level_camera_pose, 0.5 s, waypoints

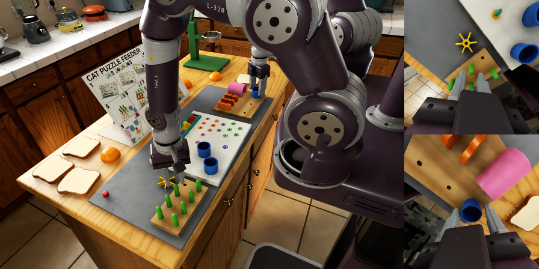R 210 582 1014, 0 100 -1, -43 1 90, 58. L -108 547 480, -1 100 0, 98 1 19, 28. Base. Camera 640, -4 63 77, 100 6 0
R552646504500600499457501590058 L473637370499600500598501519028 B500500500

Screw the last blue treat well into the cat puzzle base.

R552647504500600499457501590034
